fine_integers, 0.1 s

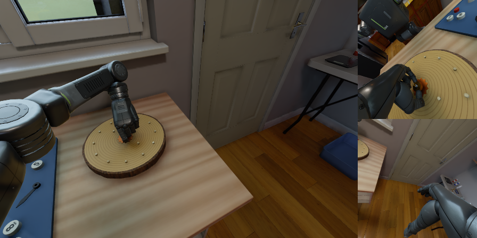R 299 -379 361, 1 0 -100, 100 0 1, 96, tips 15 -12 123, 21 106 124, 4 106 125, -13 107 122, -28 104 102. L 576 218 35, 0 0 -100, 91 41 0, 12, tips 17 -28 107, 17 -65 108, 7 -45 63, -10 -43 56, -22 -41 51. Base. Head 3 29. Camera 186 3 464, 76 5 -65, 5 -100 -1
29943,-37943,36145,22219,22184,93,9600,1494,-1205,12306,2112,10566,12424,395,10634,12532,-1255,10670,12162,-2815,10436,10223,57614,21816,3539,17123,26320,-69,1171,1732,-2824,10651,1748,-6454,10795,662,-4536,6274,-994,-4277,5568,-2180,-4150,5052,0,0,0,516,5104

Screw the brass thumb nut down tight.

29961,-37947,36147,22217,22184,89,9600,1492,-1200,12307,2113,10562,12425,393,10631,12533,-1256,10666,12164,-2816,10434,10224,57624,21838,3630,17098,26342,-28,1018,1733,-2822,10653,1748,-6453,10794,665,-4539,6266,-1008,-4230,5596,-2145,-4149,5050,13,-7,-3,529,5094
